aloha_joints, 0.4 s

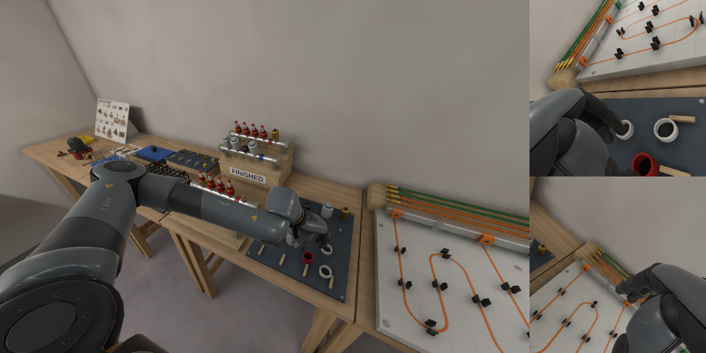R joints 74 139 -42 134 121 -68 27, 401 -365 403, -1 0 -100, 100 0 -1, 96, tips 17 -13 122, 29 106 123, 6 107 125, -18 107 121. L joints 68 65 -82 130 50 -46 44, 484 20 87, 0 0 -100, -65 76 0, 43, tips 17 -17 123, 26 -77 125, 6 -77 125, -13 -40 67. Torso joints 668. Base. Head 22 36. Camera 131 33 579, 75 30 -58, 37 -93 0
[1.183, 1.129, -1.431, 2.266, 0.880, -0.802, 0.765, 0.44, 0.017, -0.017, 0.123, 0.026, -0.077, 0.125, 0.006, -0.077, 0.125, -0.013, -0.040, 0.067, 1.295, 2.418, -0.738, 2.340, 2.114, -1.180, 0.466, 1.00, 0.017, -0.013, 0.122, 0.029, 0.106, 0.123, 0.006, 0.107, 0.125, -0.018, 0.107, 0.121, 0.668, 0.000, 0.000, 0.000, 0.384, 0.621]

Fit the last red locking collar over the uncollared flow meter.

[1.127, 1.092, -1.453, 2.220, 0.804, -0.776, 0.771, 0.45, 0.017, -0.017, 0.123, 0.027, -0.077, 0.125, 0.006, -0.077, 0.125, -0.013, -0.040, 0.066, 1.295, 2.418, -0.738, 2.339, 2.114, -1.180, 0.466, 1.00, 0.017, -0.013, 0.122, 0.029, 0.106, 0.124, 0.006, 0.107, 0.125, -0.018, 0.107, 0.121, 0.668, 0.000, 0.000, 0.000, 0.384, 0.621]
